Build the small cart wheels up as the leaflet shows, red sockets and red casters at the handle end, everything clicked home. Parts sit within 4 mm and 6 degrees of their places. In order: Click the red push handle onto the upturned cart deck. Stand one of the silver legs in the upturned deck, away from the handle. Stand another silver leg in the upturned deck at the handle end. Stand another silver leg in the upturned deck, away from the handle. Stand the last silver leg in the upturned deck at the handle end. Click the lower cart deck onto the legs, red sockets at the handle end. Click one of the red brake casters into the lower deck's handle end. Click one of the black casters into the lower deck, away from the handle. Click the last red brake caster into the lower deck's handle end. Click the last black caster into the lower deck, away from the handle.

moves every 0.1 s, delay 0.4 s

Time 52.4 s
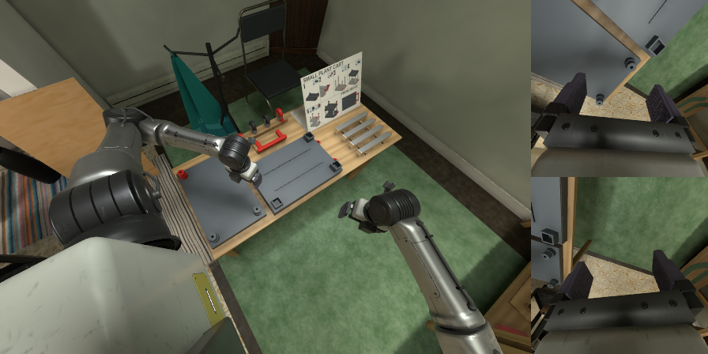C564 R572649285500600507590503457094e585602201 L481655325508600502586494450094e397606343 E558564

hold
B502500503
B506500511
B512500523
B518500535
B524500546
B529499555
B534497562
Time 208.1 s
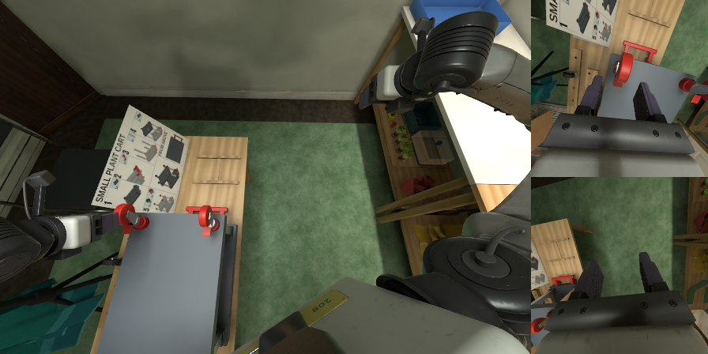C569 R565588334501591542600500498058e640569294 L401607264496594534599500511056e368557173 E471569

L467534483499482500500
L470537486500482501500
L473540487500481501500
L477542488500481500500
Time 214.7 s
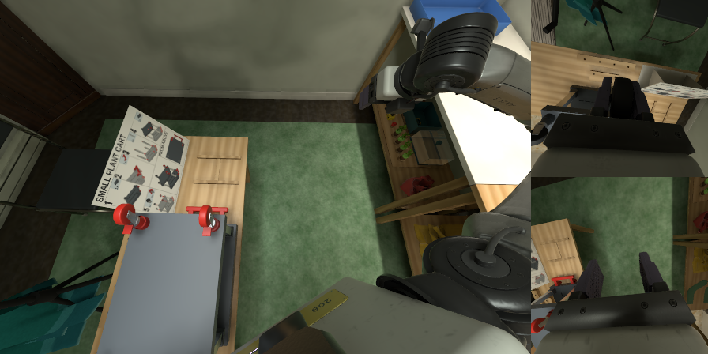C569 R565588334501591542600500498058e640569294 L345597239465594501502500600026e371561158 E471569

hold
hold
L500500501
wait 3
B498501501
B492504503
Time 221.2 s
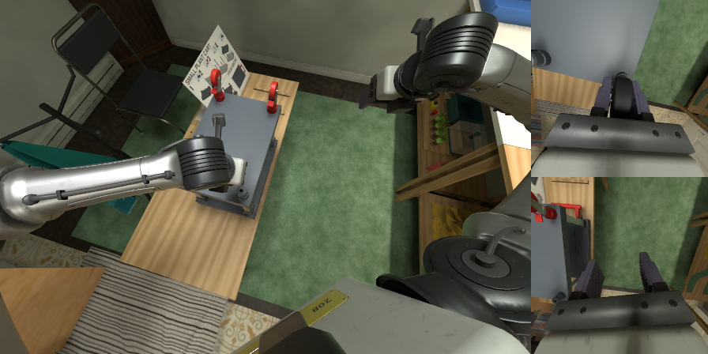C569 R565588334501591542600500498058e640569294 L479615297507594533597500478026e400559254 E471569

hold
L500500500
hold
hold
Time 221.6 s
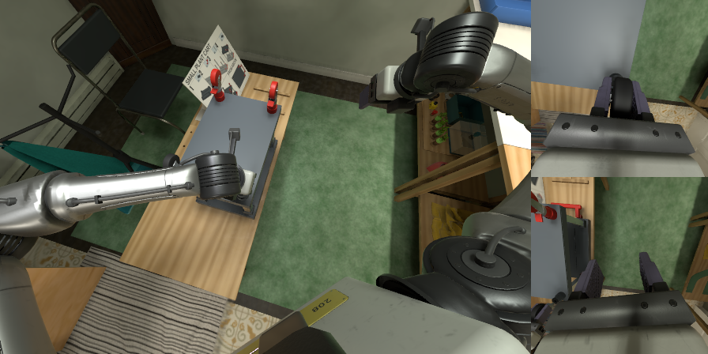C569 R565588334501591542600500498058e640569294 L481621296509594532596500472026e401562255 E471569

L500501501
L500504502
L500506502
L500507501
L500507500
L500507500
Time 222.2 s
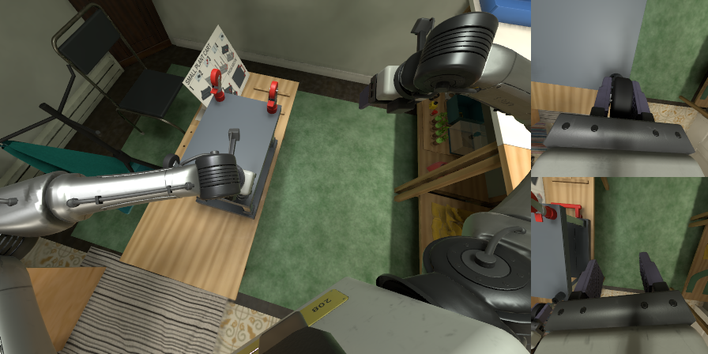C569 R565588334501591542600500498058e640569294 L481622296509594532596500473026e401563255 E471569

L500507500
L500507500
L499506500
L499506500
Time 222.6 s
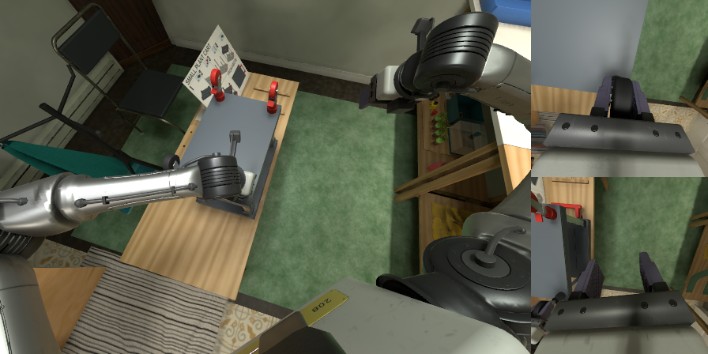C569 R565588334501591542600500498058e640569294 L481625297509594532596500472026e402565256 E471569

L500506500
L500507501
L500509501
L500512501
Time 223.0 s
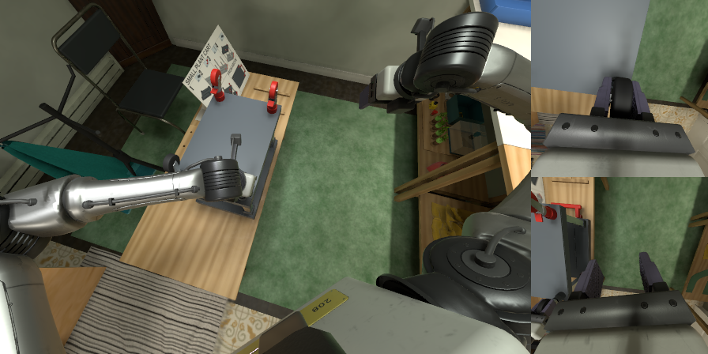C569 R565588334501591542600500498058e640569294 L481628296509594532596500472026e402567256 E471569

L500514501
L500516500
L500516501
hold
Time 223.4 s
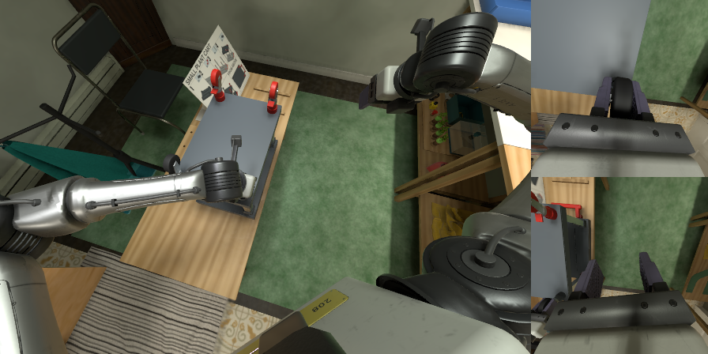C569 R565588334501591542600500498058e640569294 L481629296509594532596500472026e402567256 E471569

hold
L500501500
L500502501500500500524
L500502502
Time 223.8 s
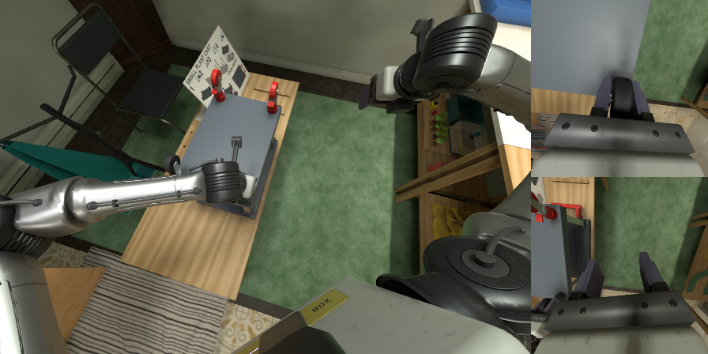C569 R565588334501591542600500498058e640569294 L481629296509594532596500472026e402567256 E471569

L500501502
hold
hold
hold
L500498499
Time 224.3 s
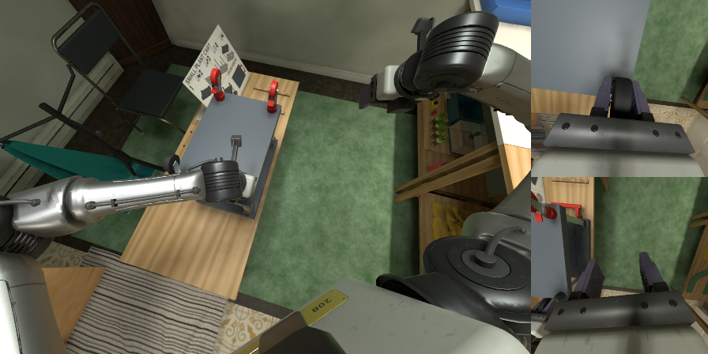C569 R565588334501591542600500498058e640569294 L481628296509594532596500472029e402567256 E471569

L499489496
L498479493
L496470490
L495465487
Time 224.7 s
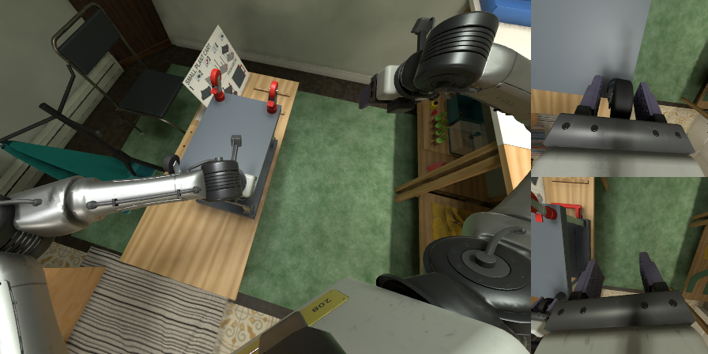C569 R565588334501591542600500498058e640569294 L481629297509594532596500472050e402567256 E471569

L490460484
L483459481
L475462479
L468466478
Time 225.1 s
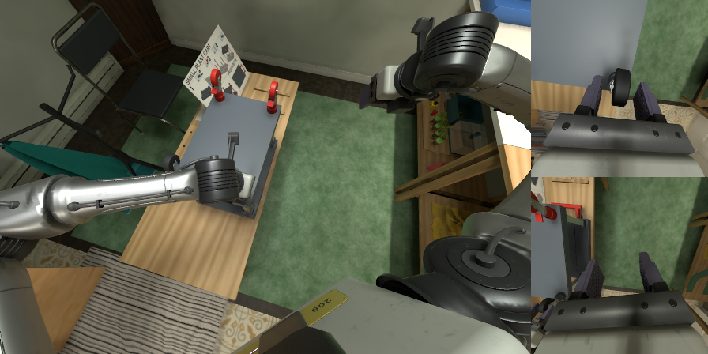C569 R565588334501591542600500498058e640569294 L480619293509594533596500472050e399559253 E471569

L467472479
L470477482
L478484487
L486489492
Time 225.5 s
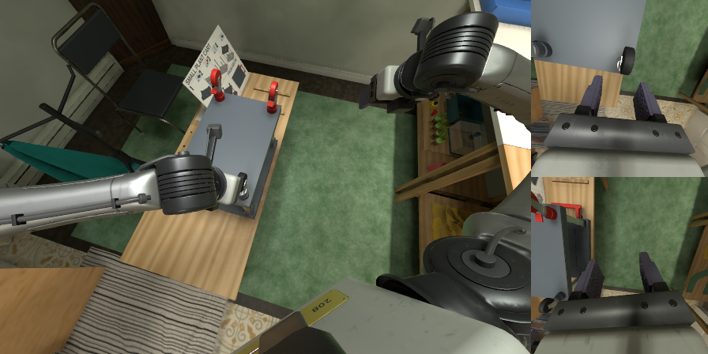C569 R565588334501591542600500498058e640569294 L472602285509594533596500472050e389549241 E471569

L493495496
hold
hold
hold
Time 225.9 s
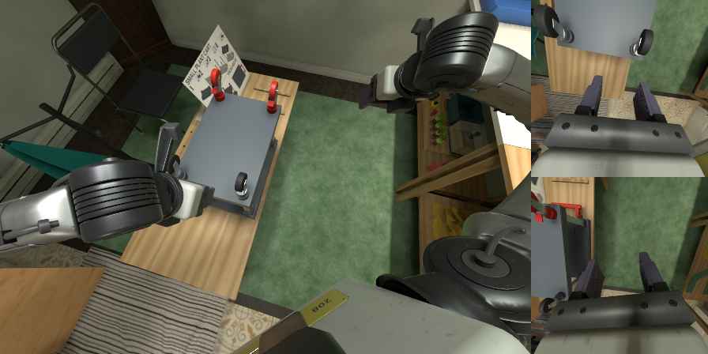C569 R565588334501591542600500498058e640569294 L461593278509594533596500472050e382546229 E471569

hold
hold
hold
hold
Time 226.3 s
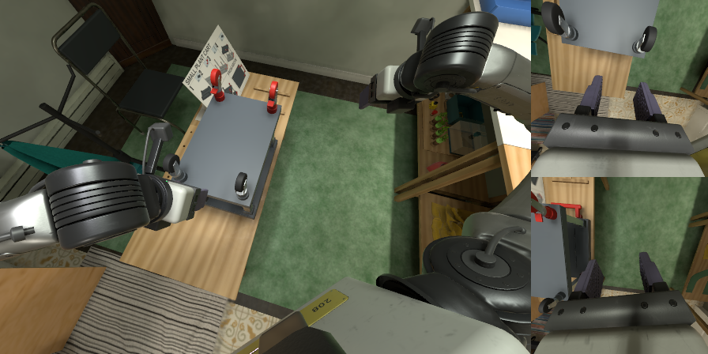C569 R565588334501591542600500498058e640569294 L459592277509594532596500472050e381546228 E471569

hold
hold
hold
hold
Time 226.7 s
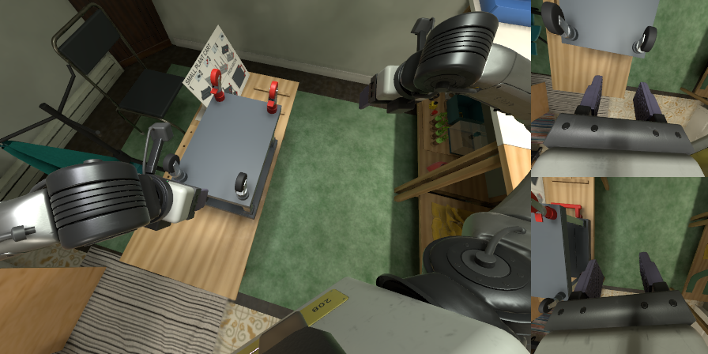C569 R565588334501591542600500498058e640569294 L459592278509594532596500472050e381546228 E471569

hold
hold
hold
hold
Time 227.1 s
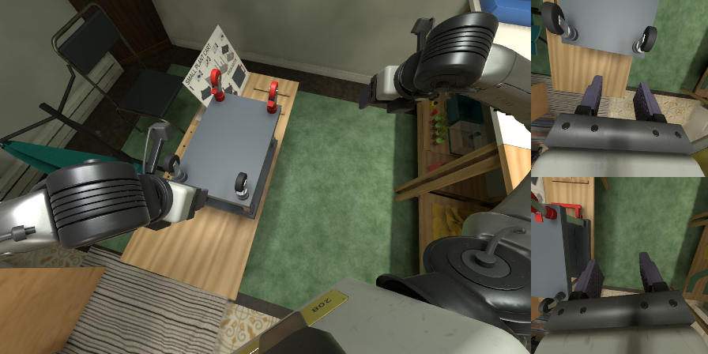C569 R565588334501591542600500498058e640569294 L459592278509594532596500472050e381546228 E471569

done
